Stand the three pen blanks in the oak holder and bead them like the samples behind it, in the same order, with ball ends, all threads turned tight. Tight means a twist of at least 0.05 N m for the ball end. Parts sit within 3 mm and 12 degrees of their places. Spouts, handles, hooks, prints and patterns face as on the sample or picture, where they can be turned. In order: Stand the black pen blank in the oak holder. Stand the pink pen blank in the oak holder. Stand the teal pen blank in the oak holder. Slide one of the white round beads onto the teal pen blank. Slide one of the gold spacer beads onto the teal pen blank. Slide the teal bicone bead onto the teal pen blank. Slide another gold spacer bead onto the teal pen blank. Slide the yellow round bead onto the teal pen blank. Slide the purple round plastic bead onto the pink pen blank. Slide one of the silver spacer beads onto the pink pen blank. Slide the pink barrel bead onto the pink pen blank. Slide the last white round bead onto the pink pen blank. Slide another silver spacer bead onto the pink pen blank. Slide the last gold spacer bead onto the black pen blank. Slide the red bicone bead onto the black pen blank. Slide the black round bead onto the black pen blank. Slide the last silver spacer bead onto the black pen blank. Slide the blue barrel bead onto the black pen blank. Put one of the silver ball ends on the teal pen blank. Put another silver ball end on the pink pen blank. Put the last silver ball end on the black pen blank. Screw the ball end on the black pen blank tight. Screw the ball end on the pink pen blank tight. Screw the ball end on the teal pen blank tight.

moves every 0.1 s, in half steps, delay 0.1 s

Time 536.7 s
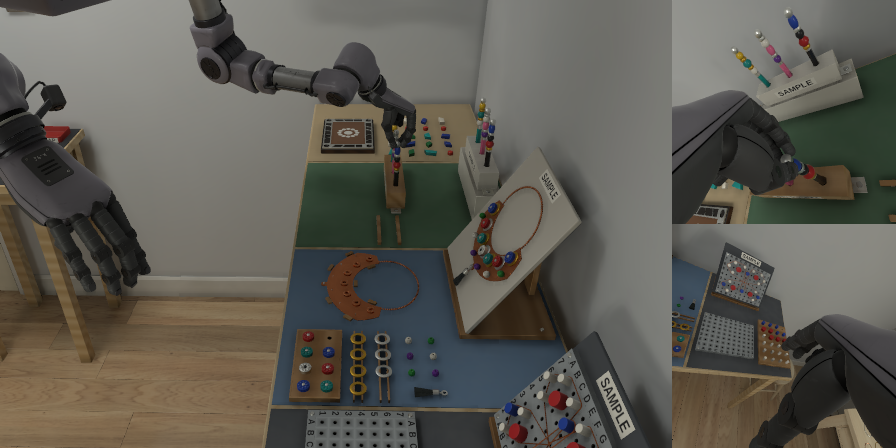C534 R432600387500600500586500449096t515488623i526605624m505606625r484606622l460602603e328554405 L536653566500600501405500470005t515462624i521441625m505443624r488458556l473461552e437608590

L500500500497602500500
L502500501497604500500
L500500503497600500500
L500498503497600500500
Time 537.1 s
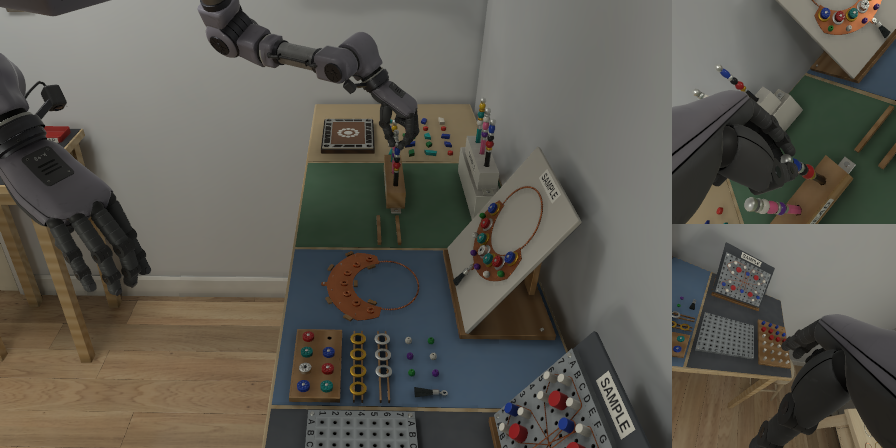C534 R432600387500600501586500449096t515488623i526605624m505606625r484606622l460602603e328554405 L536654566500600501411499545005t515463624i521442625m505443624r488457556l472460551e441600611

L502498504497600500500
L503498503499602502500
L502498501497602503500
L503498500497600503500
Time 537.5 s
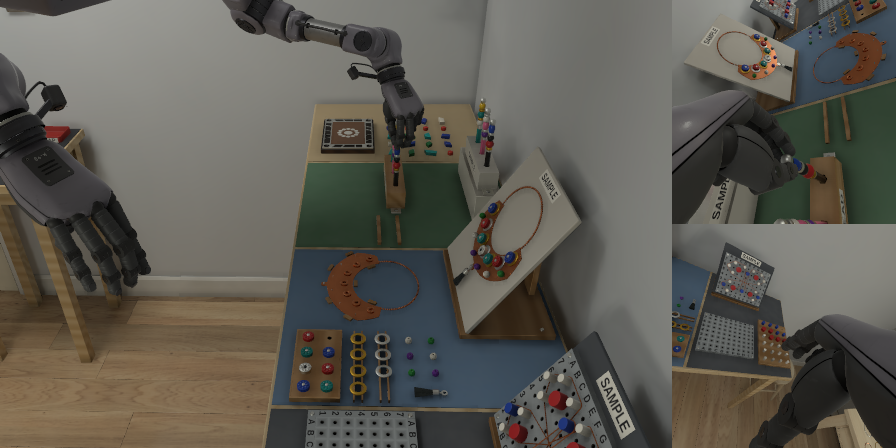C534 R432600387500600500586500449096t515488623i526605624m505606625r484606622l460602603e328554405 L536654567501600501466499594005t515463624i521442625m505443624r488457556l472460551e456590618

L503498500499602502500
L501498498500602503500
L501498498500600503500
L501498498500590503500
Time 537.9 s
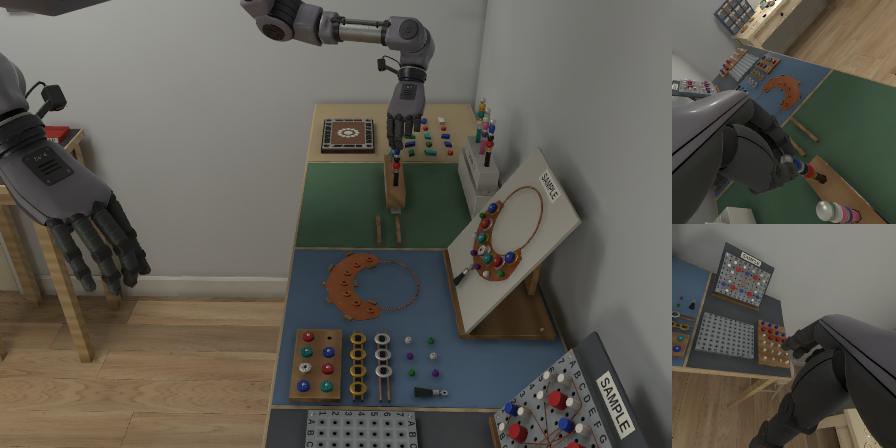C534 R432600387500600500586500449096t515488623i526605624m505606625r484606622l460602603e328554405 L537654567501600500541500591005t515463624i521442625m505443624r488457556l472460551e472591602

L500496497500574503500
L498496499502542504500
hold
L500498500502502501500
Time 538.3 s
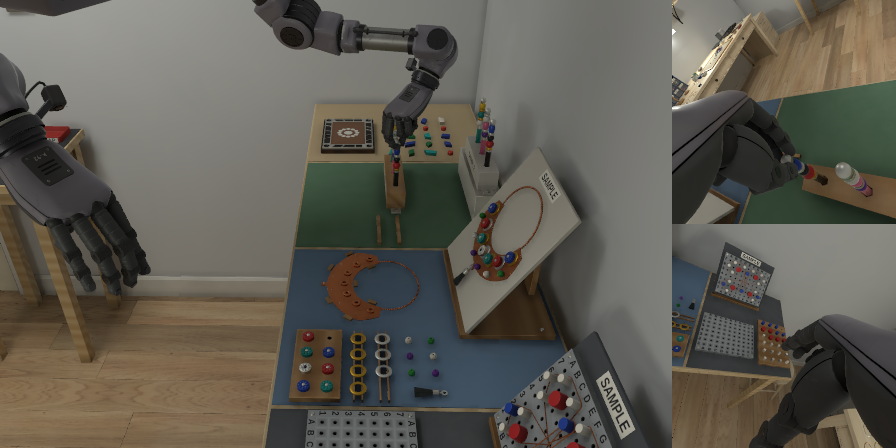C534 R432600387500600500586500449096t515488623i526605624m505606625r484606622l460602603e328554405 L537653567500600499581500559005t515463624i521442625m505443624r488457556l472460551e481590586

hold
Lt501491497i500505499m500504499
Lt500497499i500502499m500501499
L500500500500498500500t500501500i500500499m500500499
Li500499500m500499500
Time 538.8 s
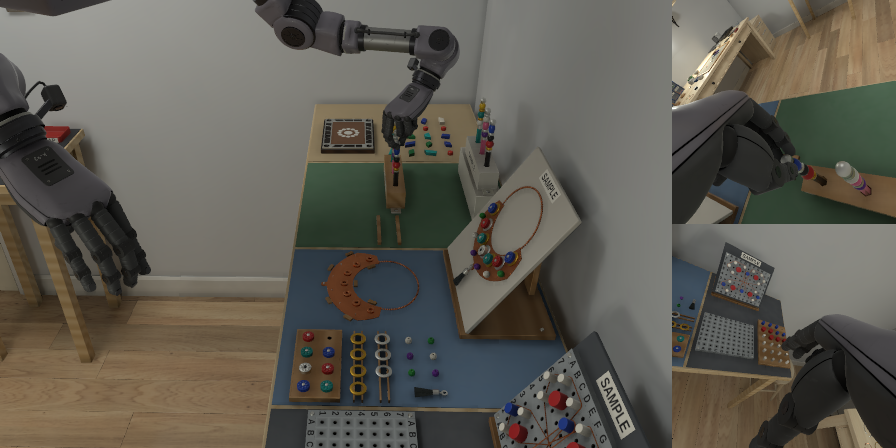C534 R432600387500600500586500449096t515488623i526605624m505606625r484606622l460602603e328554405 L537653567500600500581500558006t515463624i522441625m505443625r488457556l472460551e482590585

L500500500500496500500i500499500m500499500
Lt500501500i500499500m500499500
L499500502500494500500t500503500i500497500m500497500
L499500502500472500500t500507500i501494500m500494500r500501503l500501502
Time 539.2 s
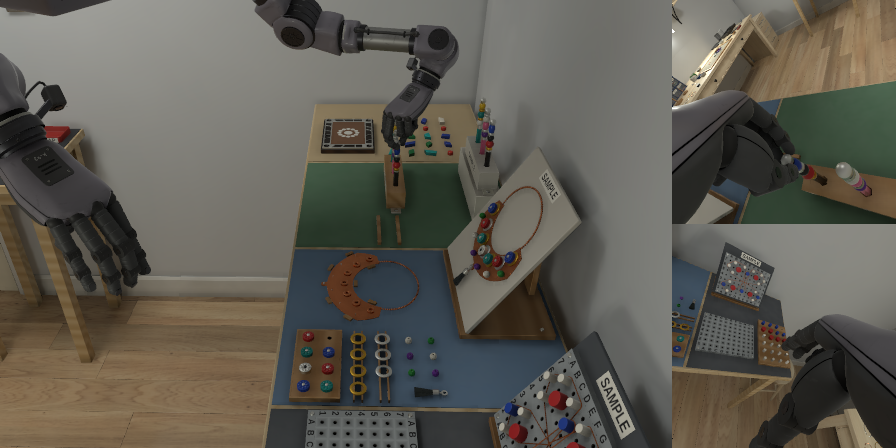C534 R432600387500600500586500449096t515488623i526605624m505606625r484606622l460602603e328554405 L537653567500600499580500560009t515465624i522439625m505441625r488457556l472460551e482590586

L499500502500446500500r500501505l500501504
L499500502500422500500t500504500i500498500r500501505l500501505
L497500500500406500500m500499501r500501506l500501505
L497500500499398502500r500501505l500501504
